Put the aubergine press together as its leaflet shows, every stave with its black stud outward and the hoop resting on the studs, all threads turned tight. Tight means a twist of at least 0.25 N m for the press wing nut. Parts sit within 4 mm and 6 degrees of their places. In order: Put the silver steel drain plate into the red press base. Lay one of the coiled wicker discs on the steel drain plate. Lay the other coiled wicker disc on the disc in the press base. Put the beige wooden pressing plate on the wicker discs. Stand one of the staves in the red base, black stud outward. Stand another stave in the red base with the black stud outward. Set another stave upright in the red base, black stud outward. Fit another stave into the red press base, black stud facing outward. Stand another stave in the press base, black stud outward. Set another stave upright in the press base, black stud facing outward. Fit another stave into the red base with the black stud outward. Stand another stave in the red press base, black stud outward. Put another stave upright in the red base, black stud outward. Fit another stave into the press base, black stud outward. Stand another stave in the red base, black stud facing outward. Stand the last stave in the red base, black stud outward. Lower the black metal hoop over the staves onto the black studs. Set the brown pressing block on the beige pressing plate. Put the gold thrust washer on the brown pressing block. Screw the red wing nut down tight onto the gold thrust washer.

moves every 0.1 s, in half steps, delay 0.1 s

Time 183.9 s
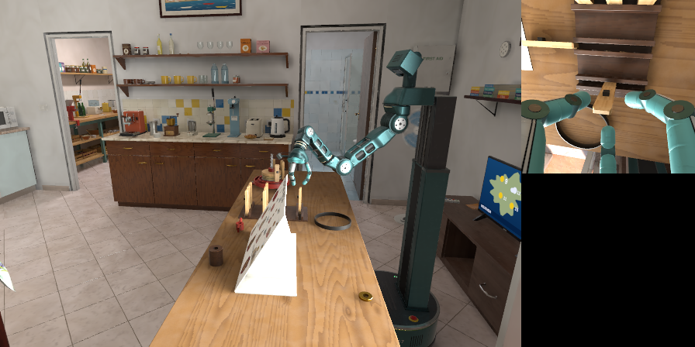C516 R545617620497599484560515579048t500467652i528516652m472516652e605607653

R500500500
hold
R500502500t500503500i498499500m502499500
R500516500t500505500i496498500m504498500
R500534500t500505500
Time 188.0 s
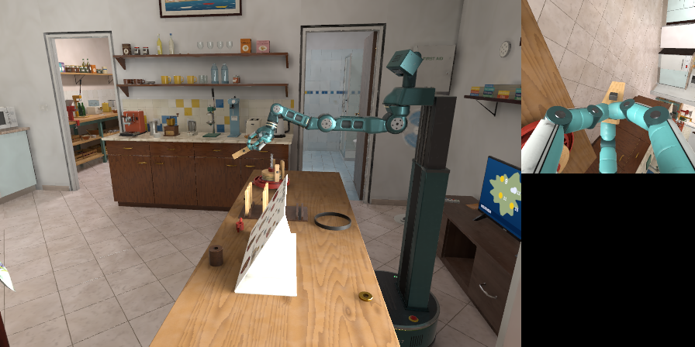C516 R485586688425562523459429557004t500495648i506503648m484509652e585554678

R516488633556430505500
R532486629556432497500
R545484628556432493500
R557478623556432490500
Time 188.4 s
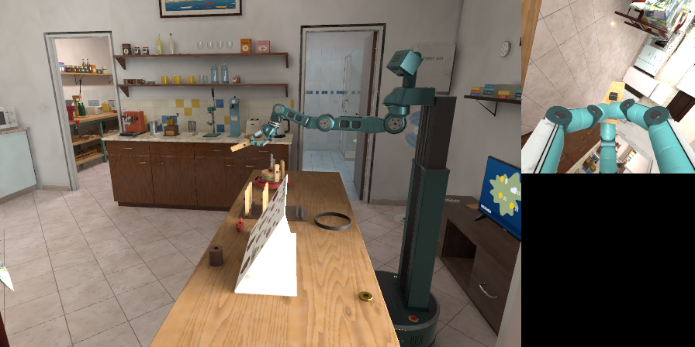C516 R488584713416554508446416507004t500495648i506503648m484509652e588553691

R566478620552432488500
R575480613552434485500
R584484607552434481500
R589492603553432476500
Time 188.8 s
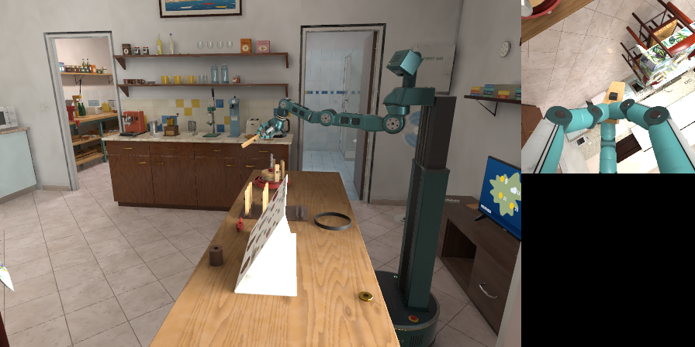C516 R504580741424564488453433443004t500495648i506503648m484509652e596549708

R594500599552430474500
R596516591552430469500
R594534580553428465500
R581560558554430463500
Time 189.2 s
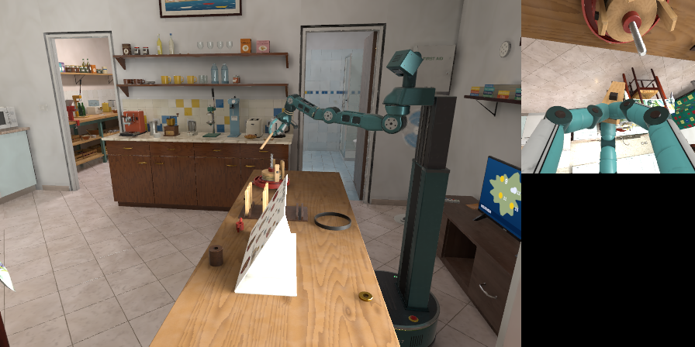C516 R523581760444581482477464409004t500495648i506503648m484509652e601548716

R566582537551434464500
R542600505546444468500
R516600479540452473500
R489588453529466480500
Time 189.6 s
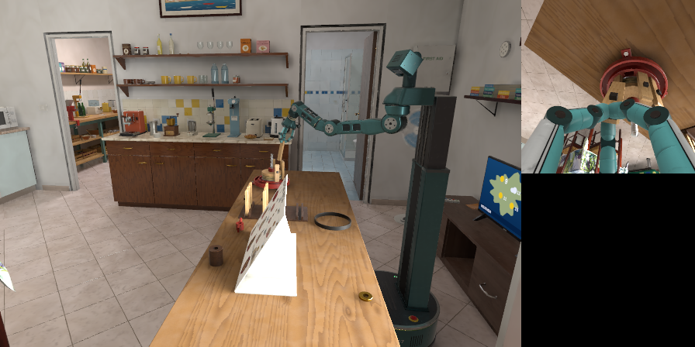C516 R538600768476597498523504403004t500495648i506503648m484509652e604575714

R471564441517480487500
R462544441508492495500
R464528449503498499500
R477514469
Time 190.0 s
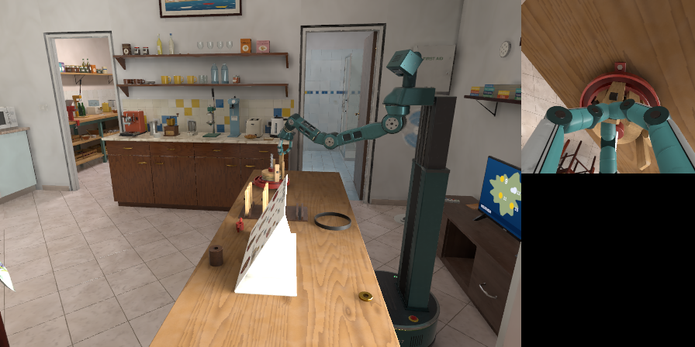C516 R533612758483598506537512408004t500495648i506503648m484509652e602583707

hold
hold
hold
hold
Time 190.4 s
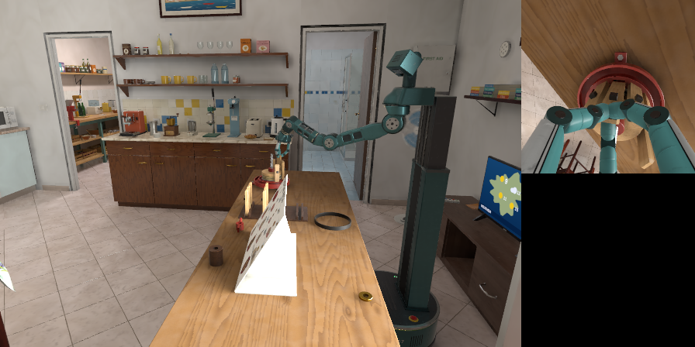C516 R530614754483598507537513408004t500495648i506503648m484509652e600583704

R495496492508498498500
R490494486515496495500
R491502487512496496500
R496512495
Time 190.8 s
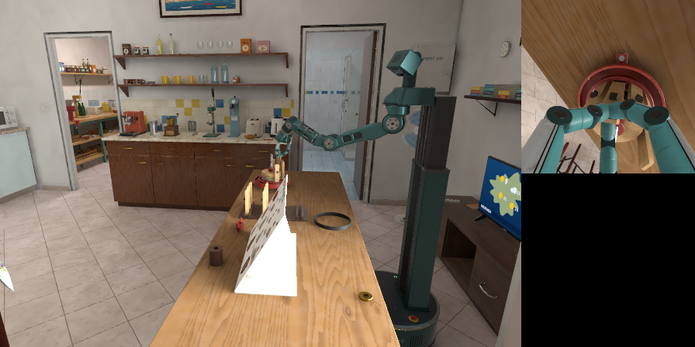C516 R529613753485598513539518409004t500495648i506503648m484509652e599584701

R500522500
R502526501
R500526500
R498524499
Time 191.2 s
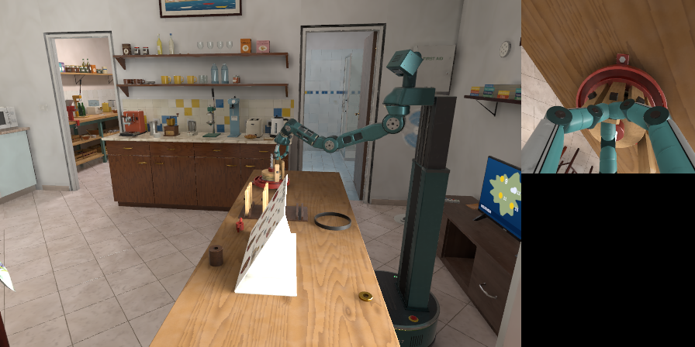C516 R529617753485598513539518410004t500495648i506503648m484509652e600586701

hold
R501506498
R500500500
hold
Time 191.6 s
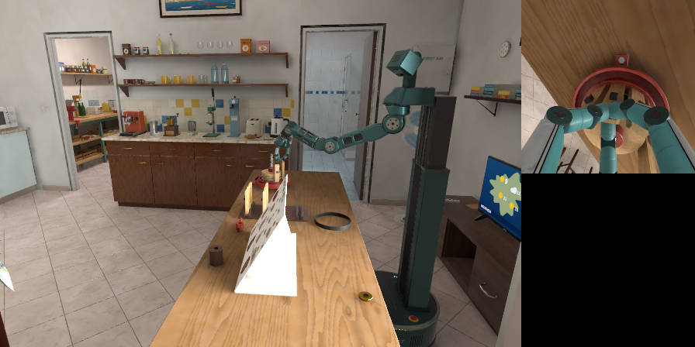C516 R529621753485598513539518410004t500495648i506503648m484509652e601588700

Rt500522483i472484473
R500498500t500514490i480488483m532482476
Rt500496500i499499498m512493493
R500498500t500482504i513508504m497502500
R500498500t500482504i515509504m495503500
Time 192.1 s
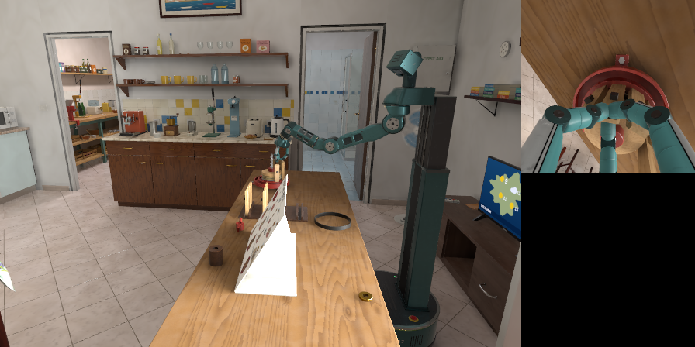C516 R529620753485598513539518410007t500492648i507504648m483510652e600588700

Rt500483504i516509505m495503500
Rt500494501i509505502
Ri503501501m499501500
R500496500t500498500i502501500m497502500
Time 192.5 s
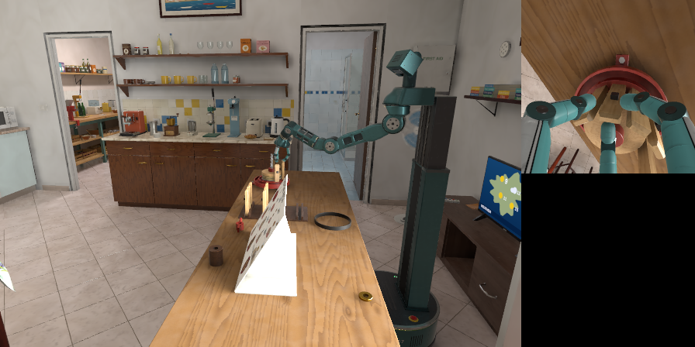C516 R529620753485598513539518410034t500474652i523513653m479512652e600587700

R500474500t500495500i504502500m495503500
R500448500499500502500
R497430498492506509500
R495424497486514519500
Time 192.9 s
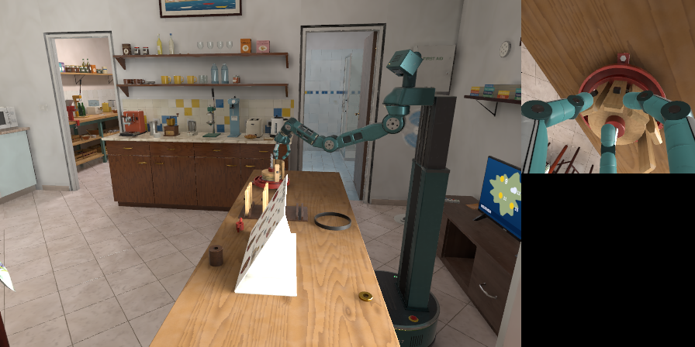C516 R529611752482598512537517409044t500470652i526515653m474515652e599584702

R487428494472528537500
R480442490458540552500
R475456487450548561500
R472470485449552562500
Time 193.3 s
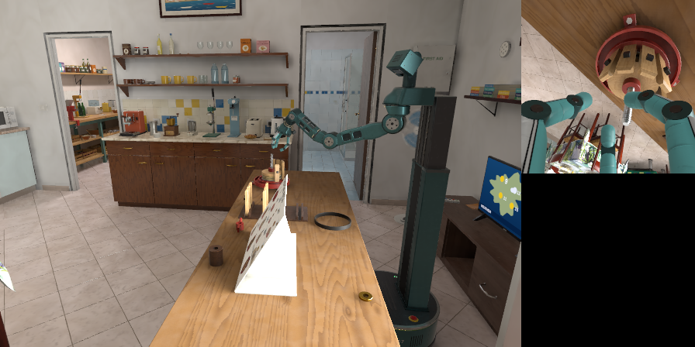C516 R524598750451587496508499400044t500470652i526515653m474515652e601583706

R470482481447554561500
R470486476448556560500
R469488474446560556500
R470488472444560555500
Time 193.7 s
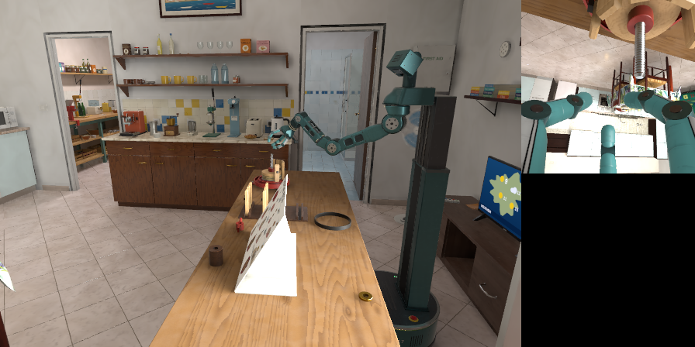C516 R516593745416555496476458412045t500470652i526515653m474515652e606594704

R474488474442560551500
R479488473440560547500
R486488470437562543500
R493490470435562539500
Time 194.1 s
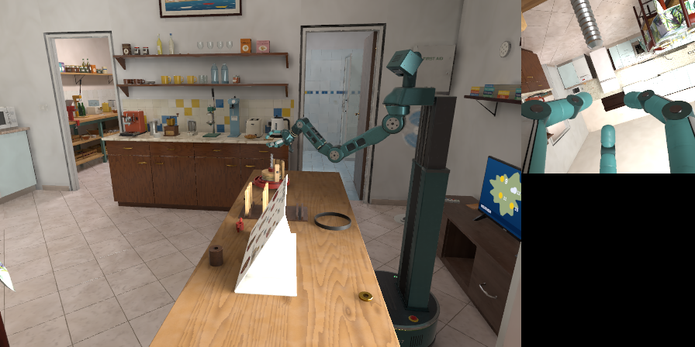C516 R512590741405528516468422447045t500470652i526515653m474515652e607600699

R503498469433562536500
R515508469430560532500
R527522465430560529500
R538536462429560526500
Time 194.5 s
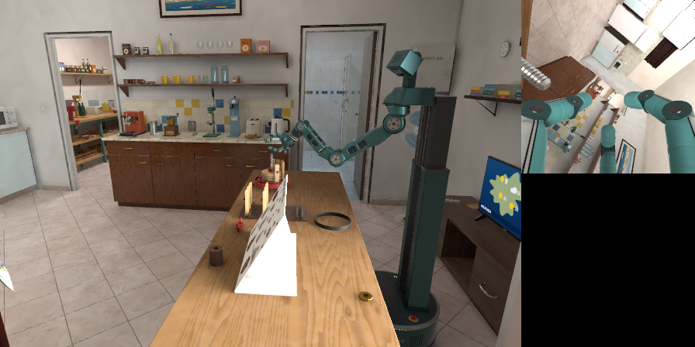C516 R515592734416521550482402512045t500470652i526515653m474515652e607605689

R550550458428562523500
R559556455428564521500
R566562447428564516500
R571564443430566513500
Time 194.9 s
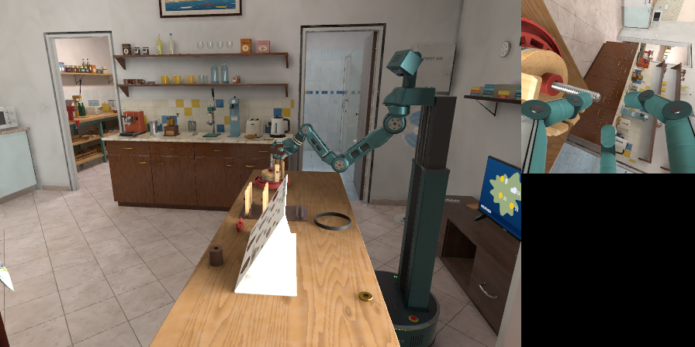C516 R527604724439542568514422561045t500470652i526515653m474515652e611611682

R577566442430568510500
R579568439429568507500
R581568435430568506500
R583568432430570503500
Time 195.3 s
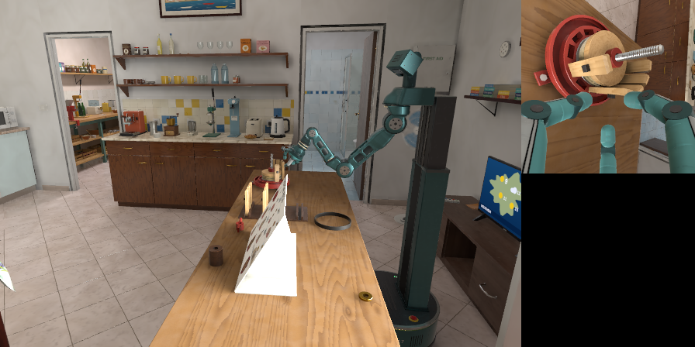C516 R542617712465569563549455575045t500470652i526515653m474515652e615616679

R581568431431570501500
R581566431431570497500
R578562433434568496500
R570556438439564495500
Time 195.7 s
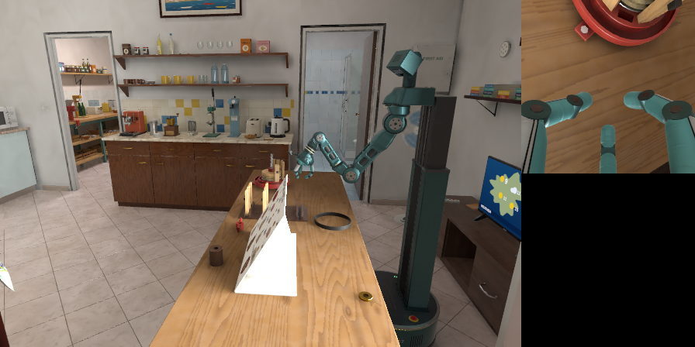C516 R563633695492596527586492550045t500470652i526515653m474515652e626625676

R556544448449554494500
R542532460463540495500
R524518477478522498500
hold
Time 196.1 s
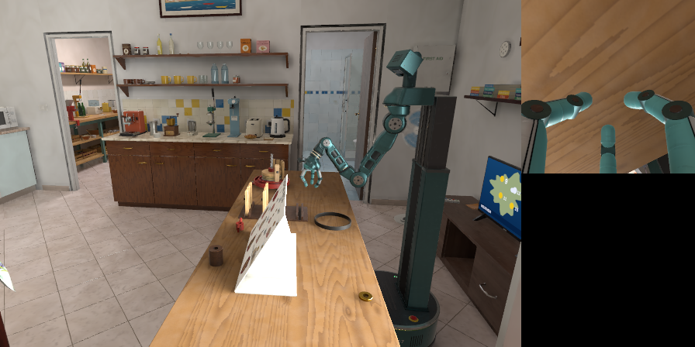C516 R572641685499600500597500523045t500470652i526515653m474515652e635629675

hold
hold
R499498502
R500488500e500488500
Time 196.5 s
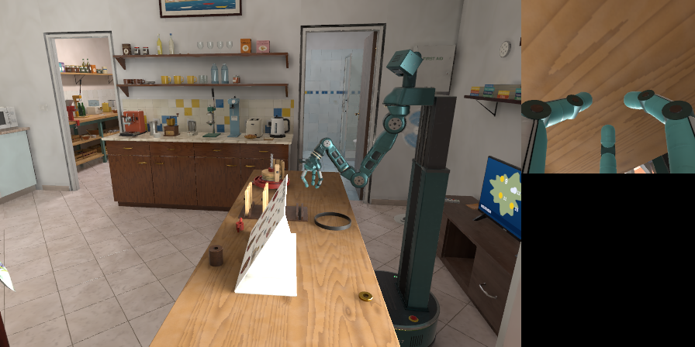C516 R572641685500600500597500523045t500470652i526515653m474515652e635629676

R500476500e500474500
R500464500e501462498
R500454500e497456501
R500446500e492454502
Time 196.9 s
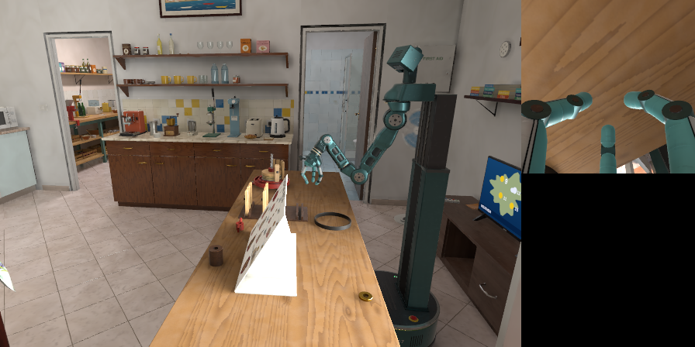C516 R572633685500600500597500523045t500470652i526515653m474515652e634622676

R500450500e494456501
R500456500e500458500
R500458500e501458498
R500458500e500458500
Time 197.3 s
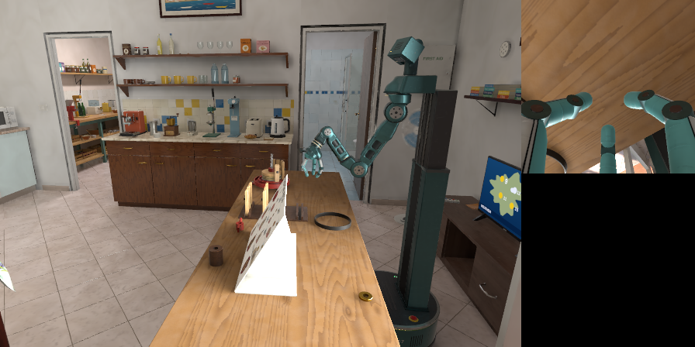C516 R572624685499600500597501523045t500470652i526515653m474515652e634615676

R500458500e500458500
R500458500e500458500
R500458500e500458500
R500460500e500458500
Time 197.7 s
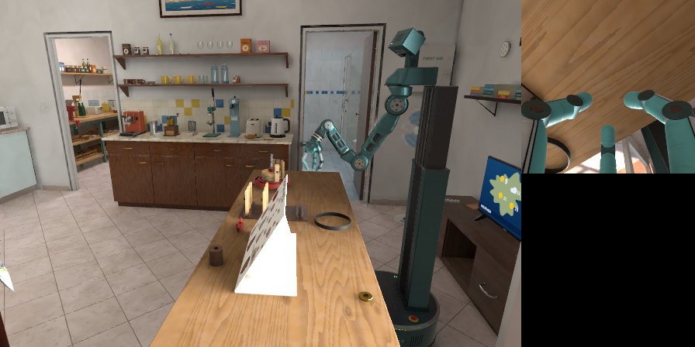C516 R572614685500600500597500523045t500470652i526515653m474515652e634604676

R500460500e503460499
R500460500e503458499
R500458500e500456500
R500456500e500458500
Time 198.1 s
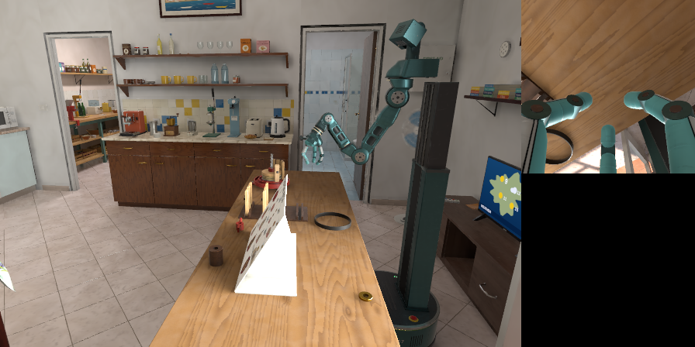C516 R572606685499600500597501523045t500470652i526515653m474515652e634597676

R500462500e503460499
R500472500e509464496
R500486500e508478498
hold
